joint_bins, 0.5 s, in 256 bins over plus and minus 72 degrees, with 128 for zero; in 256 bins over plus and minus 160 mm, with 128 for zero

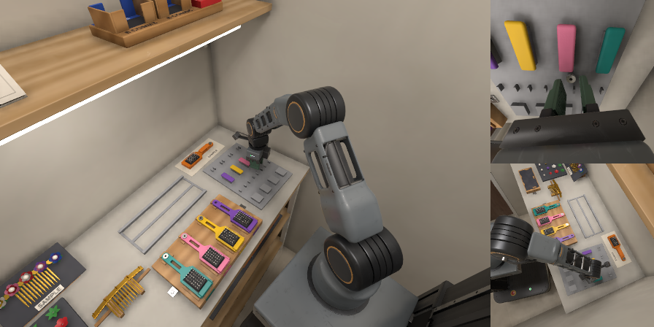R joints 23 45 92 0 42 -42, 524 -195 41, 1 -1 -100, 33 -94 1, 25. Torso joints 493. Base. Camera 89 321 759, 47 -49 -73, -71 -70 1

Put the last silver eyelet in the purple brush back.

128 130 128 128 126 128 69 128 128 128 128
